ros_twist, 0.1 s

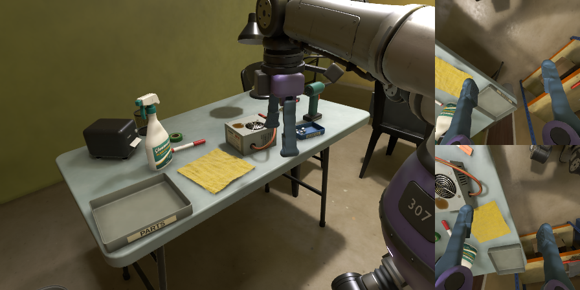R 348 -372 277, 0 0 -100, 0 100 0, 100. L 440 -66 305, 0 0 -100, 0 100 0, 100. Camera 582 389 548, -5 -88 -48, -99 9 -7

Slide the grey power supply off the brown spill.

right_twist: {linear: {x: 0.003, y: -0.001, z: -0.101}, angular: {x: 0.00, y: 0.00, z: 0.00}}
right_gripper: {position: 0.100}
left_twist: {linear: {x: 0.002, y: 0.000, z: -0.096}, angular: {x: 0.00, y: 0.00, z: 0.00}}
left_gripper: {position: 0.100}
